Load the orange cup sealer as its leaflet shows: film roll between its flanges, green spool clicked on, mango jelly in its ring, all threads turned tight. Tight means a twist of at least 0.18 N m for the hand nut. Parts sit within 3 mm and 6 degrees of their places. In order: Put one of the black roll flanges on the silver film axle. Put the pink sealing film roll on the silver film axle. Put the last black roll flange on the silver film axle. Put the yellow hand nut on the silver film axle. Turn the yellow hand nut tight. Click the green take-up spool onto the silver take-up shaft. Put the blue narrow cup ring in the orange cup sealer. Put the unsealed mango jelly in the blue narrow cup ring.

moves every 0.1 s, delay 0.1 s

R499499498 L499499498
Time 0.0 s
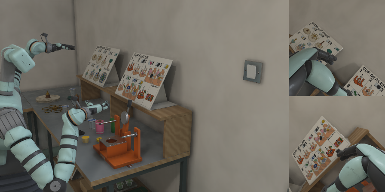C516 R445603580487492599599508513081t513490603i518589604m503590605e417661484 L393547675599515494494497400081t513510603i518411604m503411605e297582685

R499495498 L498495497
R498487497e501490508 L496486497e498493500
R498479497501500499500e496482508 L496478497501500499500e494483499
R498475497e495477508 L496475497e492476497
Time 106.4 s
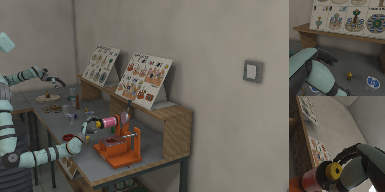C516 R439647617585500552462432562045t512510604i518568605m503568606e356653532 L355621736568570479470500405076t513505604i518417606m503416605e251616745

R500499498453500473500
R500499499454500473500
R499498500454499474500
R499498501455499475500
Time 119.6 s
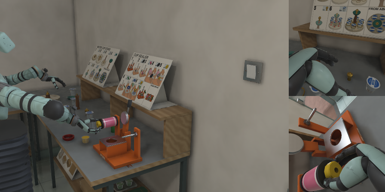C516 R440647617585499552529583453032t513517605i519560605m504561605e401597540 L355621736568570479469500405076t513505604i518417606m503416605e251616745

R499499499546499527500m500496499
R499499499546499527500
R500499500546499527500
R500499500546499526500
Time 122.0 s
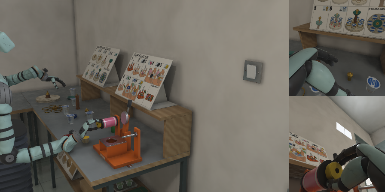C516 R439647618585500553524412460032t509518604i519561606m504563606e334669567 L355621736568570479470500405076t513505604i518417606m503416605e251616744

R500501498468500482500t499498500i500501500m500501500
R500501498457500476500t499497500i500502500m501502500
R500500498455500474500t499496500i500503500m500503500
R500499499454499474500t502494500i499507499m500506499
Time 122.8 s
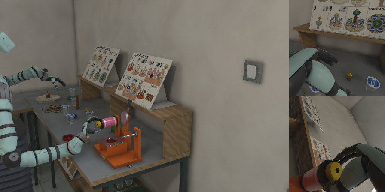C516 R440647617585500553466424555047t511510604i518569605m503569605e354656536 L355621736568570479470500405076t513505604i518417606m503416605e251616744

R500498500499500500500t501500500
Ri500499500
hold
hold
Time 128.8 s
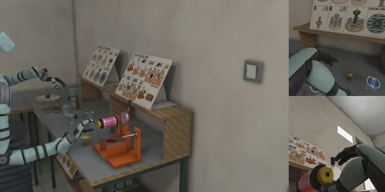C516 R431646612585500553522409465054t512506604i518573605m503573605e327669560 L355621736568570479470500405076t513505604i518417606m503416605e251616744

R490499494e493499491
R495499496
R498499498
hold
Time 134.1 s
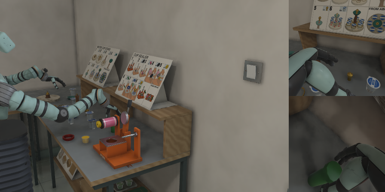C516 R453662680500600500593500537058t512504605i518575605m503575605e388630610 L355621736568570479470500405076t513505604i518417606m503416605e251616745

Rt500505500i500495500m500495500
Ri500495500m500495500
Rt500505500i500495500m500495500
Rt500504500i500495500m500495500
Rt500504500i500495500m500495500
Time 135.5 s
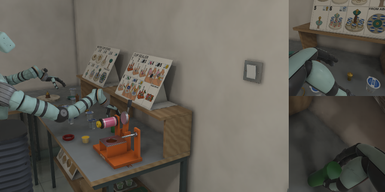C516 R453662679500600500593500537036t513514604i518563605m503563605e388630610 L355621736568570479470500405076t513505604i518417606m503416605e251616745

hold
hold
R499496499
R499491498
R499483498
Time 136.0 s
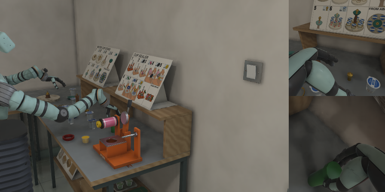C516 R453660679500600500593500537036t513514604i518563605m503563605e388629610 L355621736568570479470500405076t513505604i518417606m503416605e251616745

R500475497501501500500
R501466493503503499500
R503460488506504498500
R505458481510507498500
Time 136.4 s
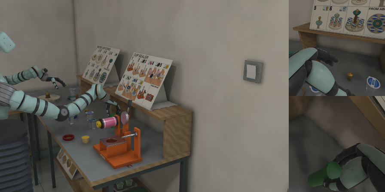C516 R454647677502600505594497534036t513514604i518563605m503563605e390628610 L355621736568570479470500405076t513505604i518417606m503416605e251616745

R506457477513509497500e505503486
R506459474513510496500
R505462472513510496500
R503466471514510496500
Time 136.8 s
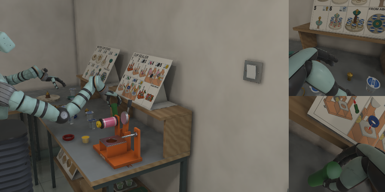C516 R457631668508597522597488520036t513514604i518563605m503563605e391631604 L355621736568570479469500405076t513505604i518417606m503416605e251616744

R503471471515511496500
R502475471515511496500
R500478470514510496500
R498481469514510496500
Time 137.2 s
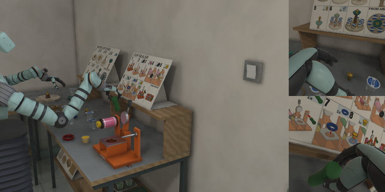C516 R459618656518589542598480501036t513514604i518563605m503563605e390636598 L355621736568570478469500405076t513505604i518417606m503416605e251616744

R498484468514511496500
R497487468514511496500e493515485
R496490468514511496500
R496492468514510495500
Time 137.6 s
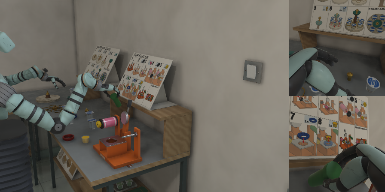C516 R459612643531577556595476480036t513514604i518563605m503563605e386643592 L355621736568570478469500405076t513505604i518417606m503416605e251616745

R495494468515510495500
R494496468515511496500
R493498468514511496500
R493500468514510496500
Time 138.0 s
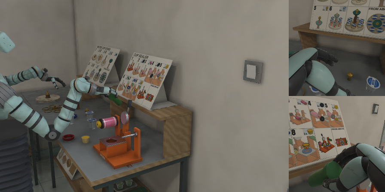C516 R457609627547558566588478457036t513514604i518563605m503563605e380651587 L355621736568570479469500405076t513505604i518417606m503416605e251616745

R492501467514510496500
R491504466514511496500e479517482
R491507467515511496500e478517473
R490510466515510495500e474517476
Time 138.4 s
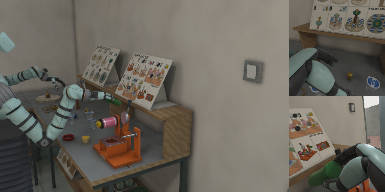C516 R455610614559543569580484442036t513514604i518563605m503563605e371658579 L355621736568570479469500405076t513505604i518417606m503416605e251616744

R489513465514510495500e470517476
R487517465514510496500e466515475
R486520464515511496500e462513474
R485524464515511496500e458511473
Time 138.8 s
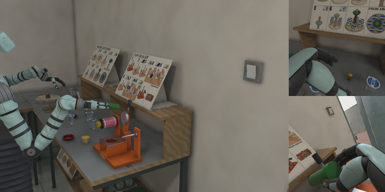C516 R450616599572523566569494427036t513514604i518563605m503563605e356665567 L355621736568570479469500405076t513505604i518417606m503416605e251616744

R484527464514510496500e456508472
R484529466513509496500e458504470
R485528469511508496500e462500474
R489522477508506497500e471500488
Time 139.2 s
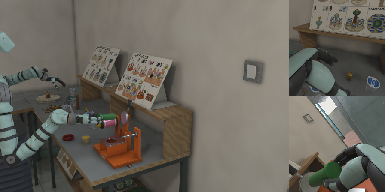C516 R444628583582506557557507418036t513514604i518563605m503563605e337667553 L355621736568570479469500405076t513505604i518417606m503416605e251616745

R493514485506504498500e481501500
R496506493e491501503
R498500498501501500500e498500502
R499499499
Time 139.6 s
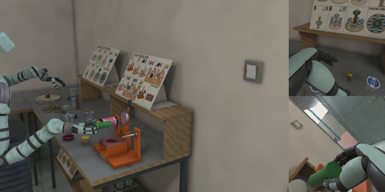C516 R442634577585500553553512416036t513514604i518563605m503563605e332667553 L355621736568570479470500405076t513505604i518417606m503416605e251616745

hold
B500499500
B496491500
B489478499
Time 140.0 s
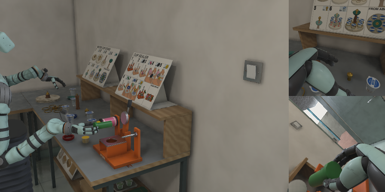C516 R442634577585500553553511416036t513514604i518563605m503563605e332667551 L355622736568570478470500405076t513505604i518417606m503416605e251616743

B483467498
B480460498
B480461498
B485469499
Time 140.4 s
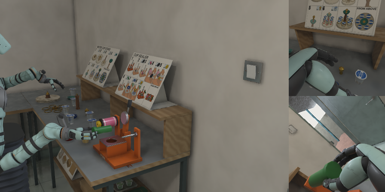C516 R444634555585500553552513416036t513514604i518563605m503563605e333667533 L358620714568571479469501405076t513505604i518417606m503416605e254616725

B492483500
hold
hold
hold
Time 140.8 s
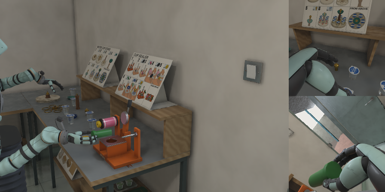C516 R444634553585500553552512416036t513514604i518563605m503563605e334667529 L358622713568570478469500405076t513505604i518417606m503416605e254616720

hold
hold
hold
Rt501524494m500491498
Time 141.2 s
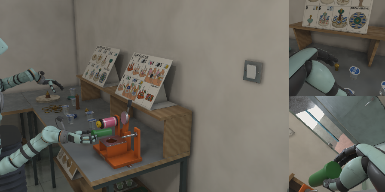C516 R444634551585500553552512416036t513514604i518563605m503563605e334667529 L358621711568571478469501405076t513505604i518417606m503416605e254616720

hold
hold
R499500499
R501506500501500500500
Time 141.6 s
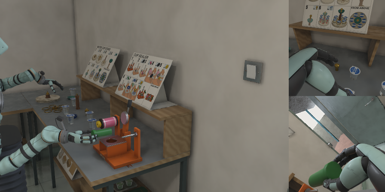C516 R444634552585500553552512416036t512514604i518563605m503563605e333667529 L358621712568570478469500405076t513505604i518417606m503416605e254616721

R504514501502500500500
R508521504504500500500
R512525507504500500500
R514519509503500500500e508502511
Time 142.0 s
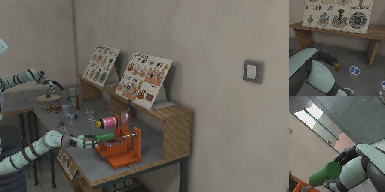C516 R448643554585498553552516416036t512514604i518563605m503563605e333668534 L358621712568570478469500405076t513505604i518417606m503416605e254616721

R515510508e512501508
R512504506501500500500
R507501503
R503498501
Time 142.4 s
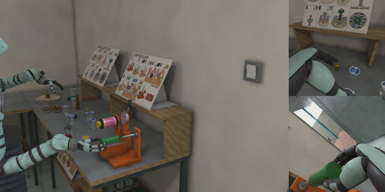C516 R453646558585497553552517417036t512514604i518563605m503563605e337669537 L358621712568570478469500405076t513505604i518417606m503416605e254616721

hold
hold
hold
R500499500
R502499500500499500500
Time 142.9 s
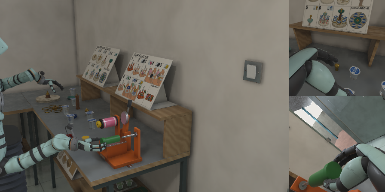C516 R454646558585497553552517417036t512514604i518563605m503563605e337669538 L358621712568570478469500405076t513505604i518417606m503416605e254616720

R504499501
R505499502
R505499502
R505499502
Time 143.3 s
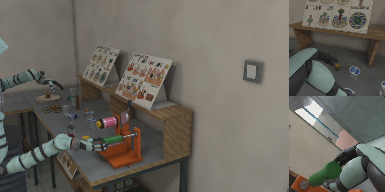C516 R456646559585497553553517417036t512514604i518563605m503563605e340669538 L358621712568570478469500405076t513505604i518417606m503416605e254616720

R505498502
R504498502
R503499501
R501499501
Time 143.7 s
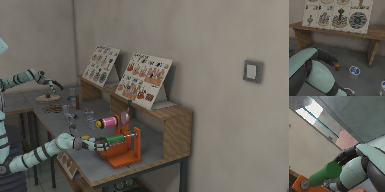C516 R458646560585497553553517417036t512514604i518563605m503563605e342669539 L358621712568570478469500405076t513505604i518417606m503416605e254616720

R500498500
hold
hold
R502499501
R506499503
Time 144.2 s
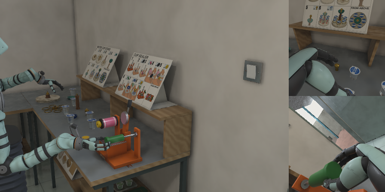C516 R458646561585497553553517417036t512514604i518563605m503563605e342669540 L358621712568570478469500405076t513505604i518417606m503416605e254616721

R511498506
R515499508e516498506
R517499510e519497507
R518498511
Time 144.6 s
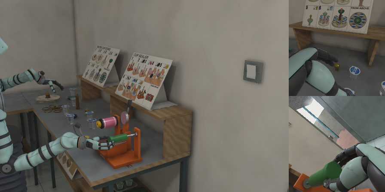C516 R465646565585497553553517417036t512514604i518563605m503563605e349668543 L358621712568570478469500405076t513505604i518417606m503416605e254616720

R517498510
R515498508
R511499506
R507499504
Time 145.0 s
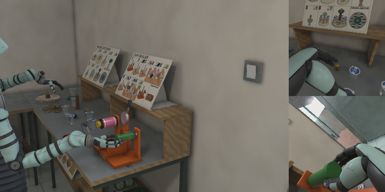C516 R472646569585497553553517417036t512514604i518563605m503563605e355666548 L358621712568570478469500405076t513505604i518417606m503416605e254616721

R504498502
hold
hold
hold
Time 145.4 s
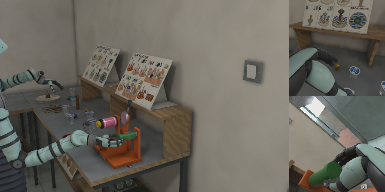C516 R473646569585497553553517417036t512514604i518563605m503563605e356666548 L358621711568570478469500405076t513505604i518417606m503416605e254616721

R504499502t504534489i499478494m501487497
R506499503t504538486i499475493m501486496
R507499504t505538485i499475492
R508499505
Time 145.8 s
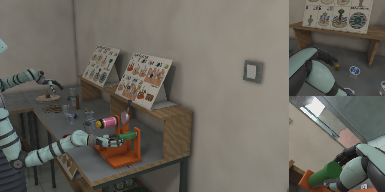C516 R473646569585497553553517417035t512514604i518562605m503563605e356666549 L358621711568570478469500405076t513505604i518417606m503416605e254616721

R508499505
hold
R504499503
R500499501
R497499499
